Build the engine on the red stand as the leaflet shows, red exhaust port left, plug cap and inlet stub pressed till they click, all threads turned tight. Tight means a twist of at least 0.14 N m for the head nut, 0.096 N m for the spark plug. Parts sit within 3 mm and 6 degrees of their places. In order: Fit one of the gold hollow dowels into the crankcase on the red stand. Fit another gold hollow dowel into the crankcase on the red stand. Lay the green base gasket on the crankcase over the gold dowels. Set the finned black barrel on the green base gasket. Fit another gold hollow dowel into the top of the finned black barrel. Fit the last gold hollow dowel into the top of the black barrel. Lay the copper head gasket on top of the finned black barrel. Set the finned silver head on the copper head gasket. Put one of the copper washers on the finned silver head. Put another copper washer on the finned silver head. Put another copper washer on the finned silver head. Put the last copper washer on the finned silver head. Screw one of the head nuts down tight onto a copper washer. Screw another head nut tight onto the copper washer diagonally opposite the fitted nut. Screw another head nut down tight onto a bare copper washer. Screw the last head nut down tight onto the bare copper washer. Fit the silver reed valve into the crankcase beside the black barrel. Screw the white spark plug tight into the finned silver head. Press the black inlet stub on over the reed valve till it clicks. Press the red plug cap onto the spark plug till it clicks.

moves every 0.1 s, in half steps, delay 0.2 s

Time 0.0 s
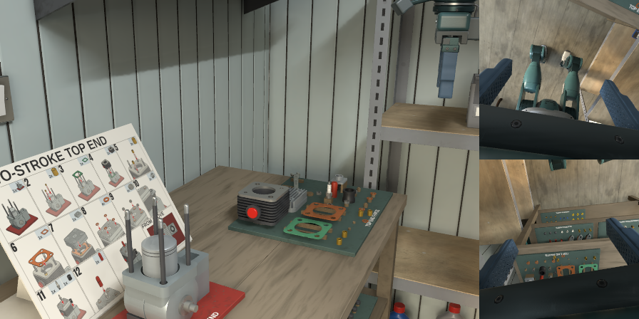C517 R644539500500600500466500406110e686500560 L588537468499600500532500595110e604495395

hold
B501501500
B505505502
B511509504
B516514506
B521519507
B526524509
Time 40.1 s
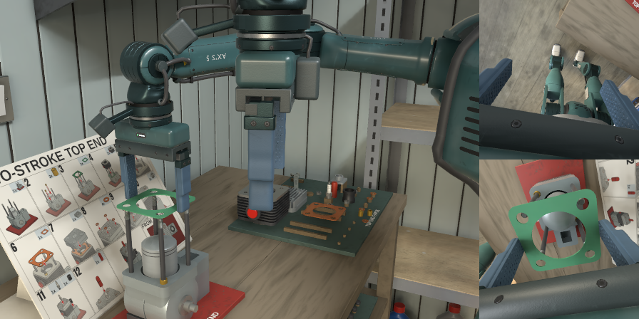C517 R467575438501600503414499551094e527519481 L508544368500600500515500599110e534486298

R500512500
R500514500
R500518500
R500524500
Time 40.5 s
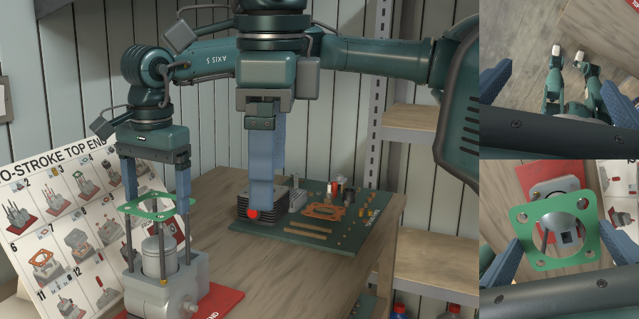C517 R467577438501600503414499551094e527519481 L508544368500600500515500599110e534486298

R500538500
R500550500
R500560500
R500564500
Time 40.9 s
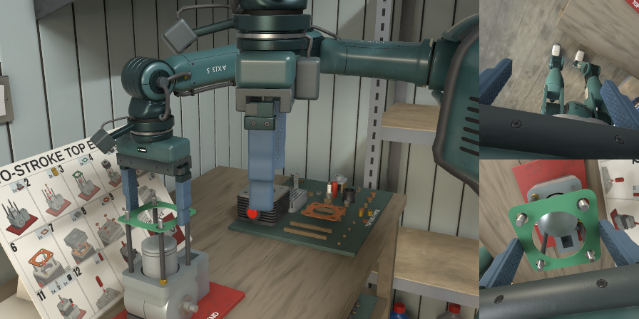C517 R467582438501600503414499551094e527522481 L508544368500600500515500599110e534486298

R500562500
R500554500
R500538500
R500524500
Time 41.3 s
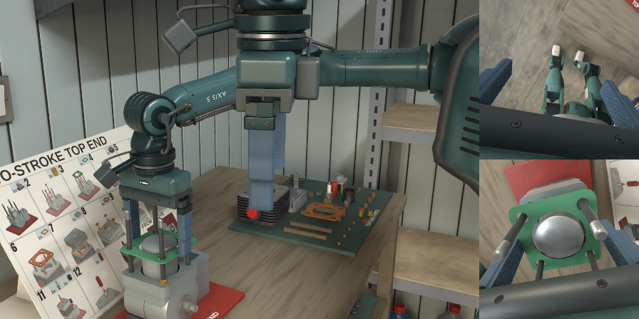C517 R467596438501600503414499551094e526529480 L508544368500600500515500599110e534486298

R500512500
hold
hold
R500502500499500501500
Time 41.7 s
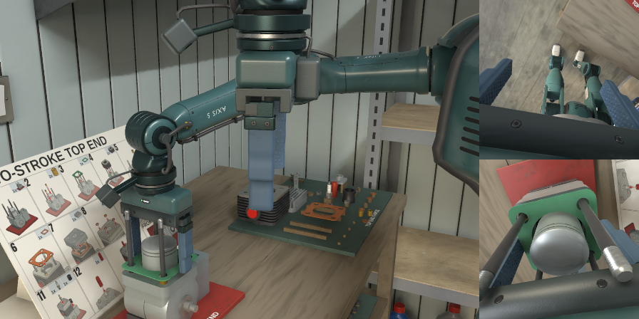C517 R467602438501600503414499551094e526532479 L508544368500600500515500599110e534486298

R500506500
R499506501
R499504501
hold
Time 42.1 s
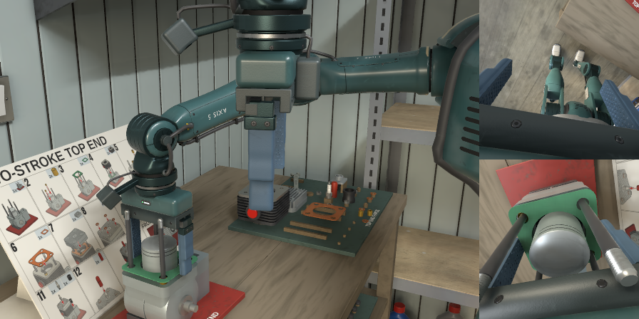C517 R467602438500600503414499551094e526532480 L508544368500600500515500599110e534486298

R501502499
R501504499
R501504501
R499504501
